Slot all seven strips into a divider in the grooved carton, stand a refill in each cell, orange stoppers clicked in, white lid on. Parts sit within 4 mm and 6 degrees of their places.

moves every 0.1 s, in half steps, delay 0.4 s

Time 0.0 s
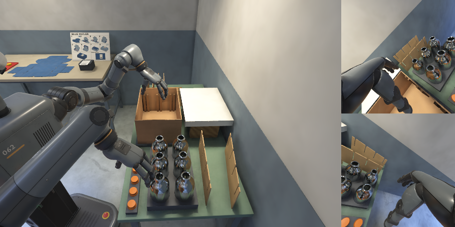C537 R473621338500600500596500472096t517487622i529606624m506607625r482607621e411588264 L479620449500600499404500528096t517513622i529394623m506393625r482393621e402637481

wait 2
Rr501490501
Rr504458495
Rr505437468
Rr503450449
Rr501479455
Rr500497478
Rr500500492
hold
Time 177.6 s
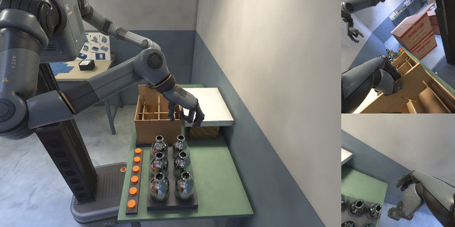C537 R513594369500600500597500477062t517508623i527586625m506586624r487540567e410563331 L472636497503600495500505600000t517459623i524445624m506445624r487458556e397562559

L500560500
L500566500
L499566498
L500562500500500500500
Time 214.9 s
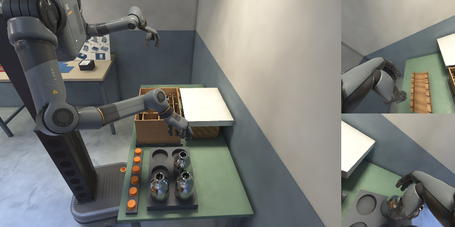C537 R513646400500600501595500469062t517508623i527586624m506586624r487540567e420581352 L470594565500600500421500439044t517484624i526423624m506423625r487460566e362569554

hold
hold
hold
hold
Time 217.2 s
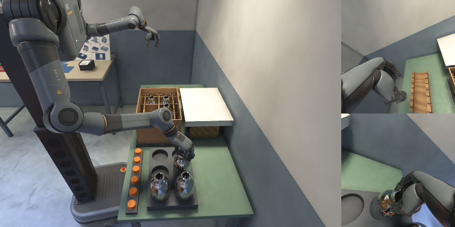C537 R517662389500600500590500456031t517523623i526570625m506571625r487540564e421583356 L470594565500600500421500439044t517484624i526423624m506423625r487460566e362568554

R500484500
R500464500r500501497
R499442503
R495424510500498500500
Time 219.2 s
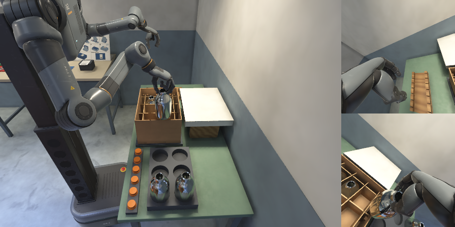C537 R490609446500600499599500516031t517522623i525569625m506570624r487542557e429582359 L470594565500600500421500439044t517484624i526423624m506423625r487460566e362568554

R460496584503474501500
R467498569501478502500
R477498548500484500500
R483498531502490499500
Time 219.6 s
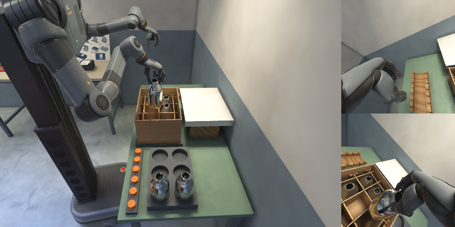C537 R478609471500600499591500541031t517522623i525569625m506570624r487542557e437585373 L470594565500600500421500439044t517484624i526423624m506423625r487460566e362569554

R492498513
hold
hold
hold
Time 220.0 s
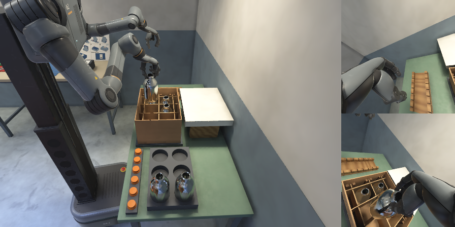C537 R472609484500600499584500554031t517522623i525569625m506570624r487542557e440585384 L470594565500600500421500439044t517484624i526423624m506423625r487460566e362568554

R498516501500498500500
R499536503498498501500
R497558503496500499500
R496568501e492504496
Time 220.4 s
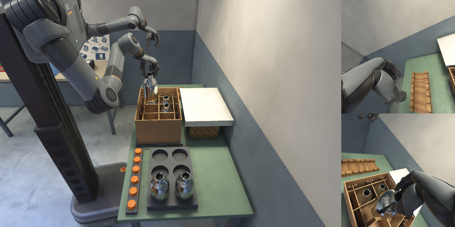C537 R471609485500600500583500555031t517522623i525569625m506570624r487542557e440585385 L470594565500600500421500439044t517484624i526423624m506423625r487460566e362568554

R498570501e494502494
R500566500500500500500
R497570499
R497576499
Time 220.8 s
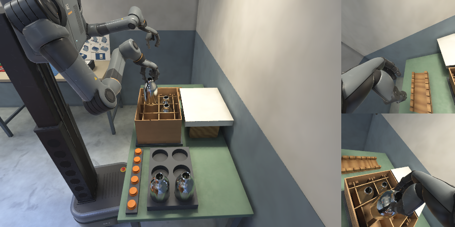C537 R471618486500600498583501556031t517522623i525569625m506570624r487542557e439586385 L470594565500600500421500439044t517484624i526423624m506423625r487460566e362569554

R497588499
R498596501e488506508
R498586501
R499572498
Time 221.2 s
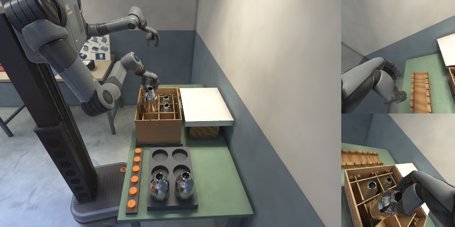C537 R471634486500600497583501555031t517522623i525569625m506570624r487542557e436587384 L470594565500600500421500439044t517484624i526423624m506423625r487460566e362568554

R499554498
R498538501
R500528500
R499522498
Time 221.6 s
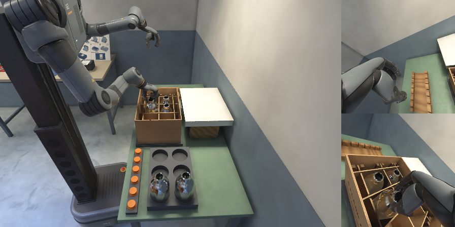C537 R471653486500600497583501555031t517522623i525569625m506570624r487542557e433588385 L470594565500600500421500439044t517484624i526423624m506423625r487460566e362568554

R500512500
hold
hold
R499504498t501516496i499491498m500491497r500501500
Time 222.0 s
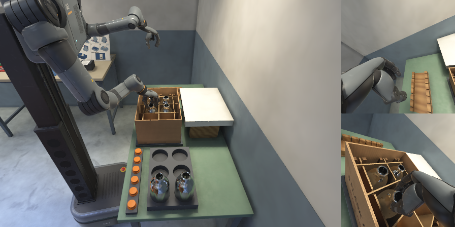C537 R471662486500600497583501555031t517522623i525569625m506570624r487542557e431589388 L470594565500600500421500439044t517484624i526423624m506423625r487460566e362568554

Rt500506499i500497499m500497499
Rt500499500i500501500m500501500r500499500
Ri500502500r500499500
Rt500499500i500502500m500502500
Rt500498500i500502500m500502500
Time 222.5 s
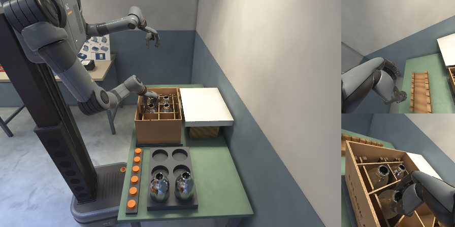C537 R471662486501600498583501555031t517522623i525569625m506570624r487542557e431590388 L470594565500600500421500439044t517484624i526423624m506423625r487460566e362568554

Rt500495500i501507500m500506500r500500502
Rm500505500r500499505
Rt500498500i500504500m500503500r500498506
Rr500499506
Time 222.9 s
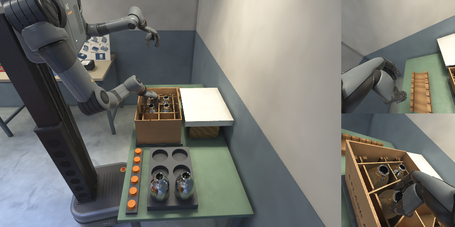C537 R471663486500600498583501555036t516520623i526571625m506572625r487542557e431590388 L470594565500600500421500439044t517484624i526423624m506423625r487460566e362568554

Rr500500505
hold
hold
R500478500t501495500i501505500m500505500r500500501
